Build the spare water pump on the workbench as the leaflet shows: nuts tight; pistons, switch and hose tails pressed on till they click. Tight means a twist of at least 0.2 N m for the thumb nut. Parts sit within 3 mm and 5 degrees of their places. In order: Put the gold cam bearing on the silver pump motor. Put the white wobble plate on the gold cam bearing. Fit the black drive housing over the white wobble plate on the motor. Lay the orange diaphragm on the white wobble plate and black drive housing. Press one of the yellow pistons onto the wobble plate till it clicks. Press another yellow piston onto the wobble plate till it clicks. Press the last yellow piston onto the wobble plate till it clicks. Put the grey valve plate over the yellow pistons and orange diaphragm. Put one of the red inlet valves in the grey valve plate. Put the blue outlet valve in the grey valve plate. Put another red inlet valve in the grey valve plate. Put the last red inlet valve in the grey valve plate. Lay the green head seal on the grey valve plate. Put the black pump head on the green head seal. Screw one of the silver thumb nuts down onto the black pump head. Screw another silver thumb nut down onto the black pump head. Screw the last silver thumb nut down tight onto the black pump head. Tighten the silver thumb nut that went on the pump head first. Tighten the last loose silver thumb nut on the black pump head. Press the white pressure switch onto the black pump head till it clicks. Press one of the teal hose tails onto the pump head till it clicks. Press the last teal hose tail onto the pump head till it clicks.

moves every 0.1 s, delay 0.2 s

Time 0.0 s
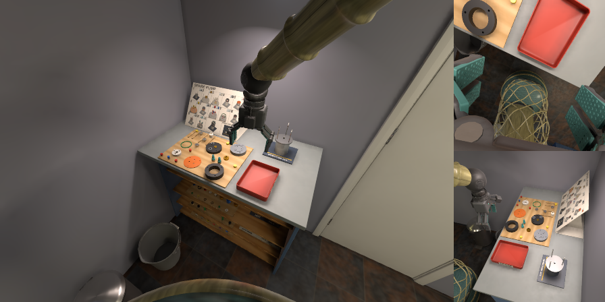C540 R522597371500600500594500466112e563471280 E520539

hold
B503500504
B512500516
B523501531
R499502504 B534501545
R498502504 B542502555
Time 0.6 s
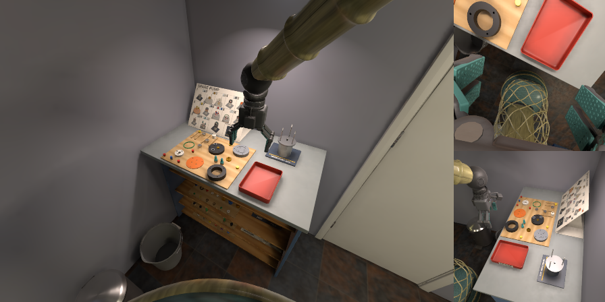C540 R522597371500600500594500466112e563472280 E520539

B549503566
B553503570
R498501501 B554503569
B552503568
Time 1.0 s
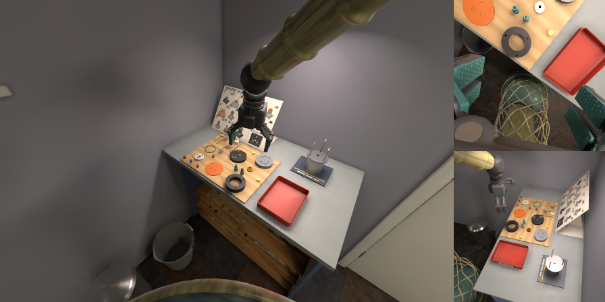C540 R521597371500600500594500466112e563472276 E520539

R499499499 B547503563
B540502552
B531502539
R501499498 B519501525
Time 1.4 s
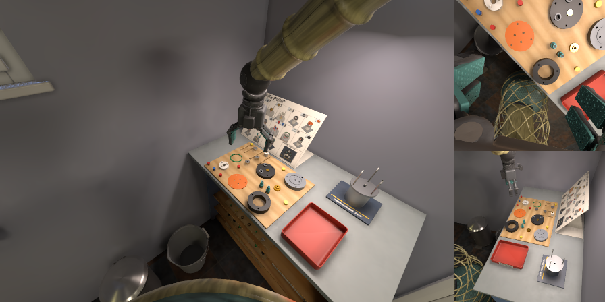C540 R521598371500600499594499466112e563471277 E520539

R501499498 B508501509
R501498496
hold
R501500500
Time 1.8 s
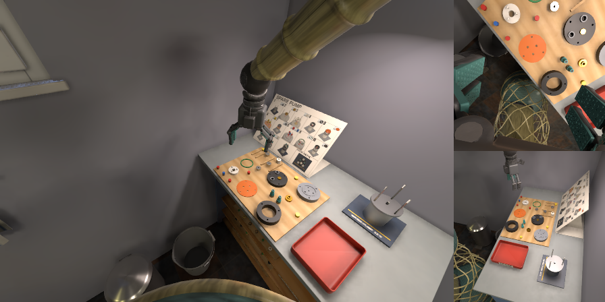C540 R521598371500600499594499466112e562472280 E520539

hold
hold
hold
B500500500 E497500
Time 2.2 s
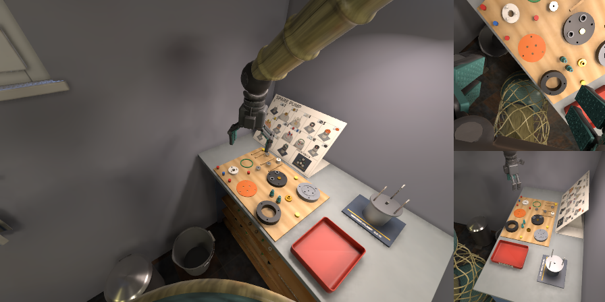C540 R522598371500600500594500466112e563471280 E520539

E479502
E448506
E416510
E397512
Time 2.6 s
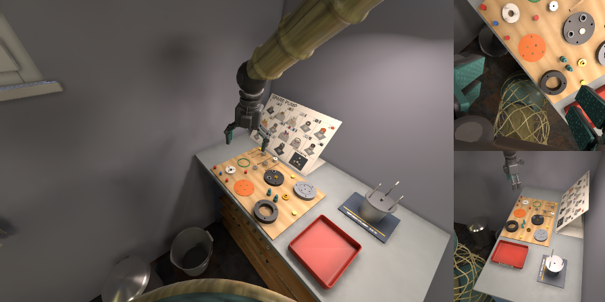C540 R515597371500600500595500470112e560471283 E517539

E398512
E419510
hold
hold
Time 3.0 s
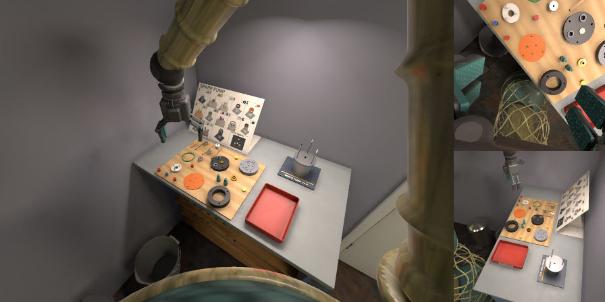C543 R456596365500600500599500511112e532470302 E494542

hold
hold
hold
hold
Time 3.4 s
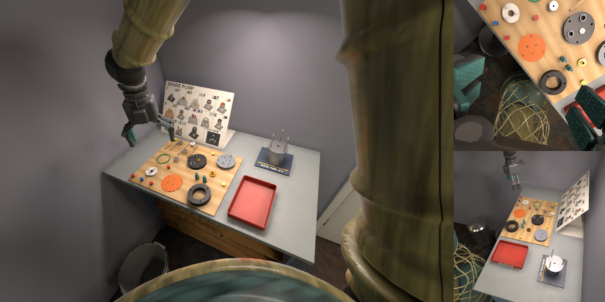C544 R440596359500600500597500522112e523470305 E487543

hold
R504504501500500500460
R509510503500500500460
R518519506500499500460
R525527509500498500460
R532534512500497500460
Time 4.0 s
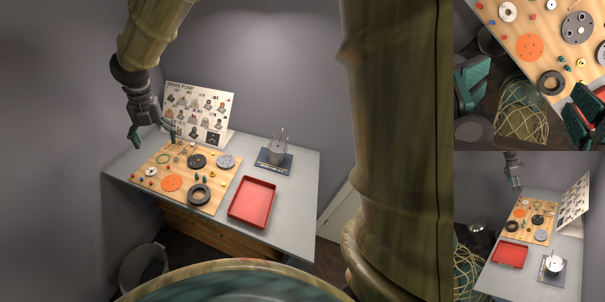C544 R442599360500600500597500523091e524470306 E487543

R535538513500497500500
R537539514500497500500
R537539514501496500500e513513523
R537540513501496500500
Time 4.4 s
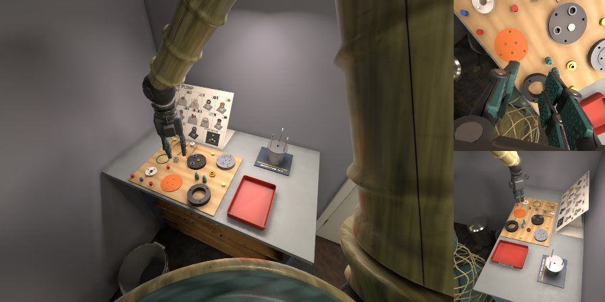C544 R456614365500600499596500527038e528473313 E487543

R537540513500497500500
R535537512500497500500
R532534511501497499500
R527528509501498499500
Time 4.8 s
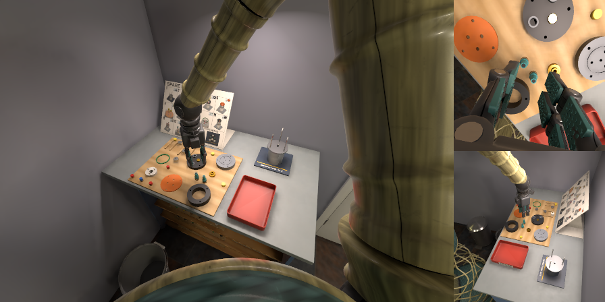C544 R472631371500600499595501532038e534480324 E487543

R521522507
R514515505500499500500
R509509503
R504503501
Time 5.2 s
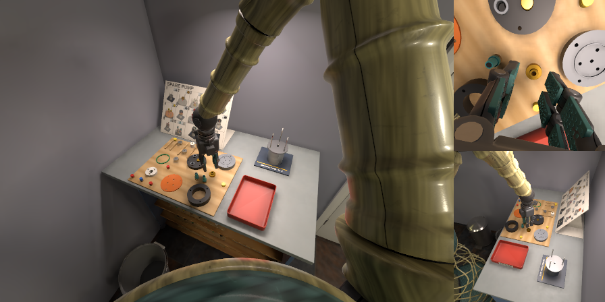C544 R483643375500600500594500535038e536485331 E487543

hold
hold
R499500500
hold
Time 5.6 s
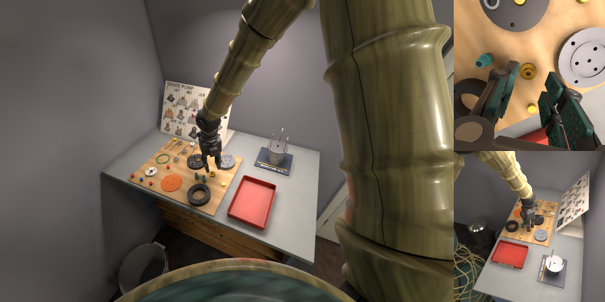C544 R485644375500600500594500535038e537487333 E487543

hold
R499505499500500500486
R499512499
R499519500e492511509
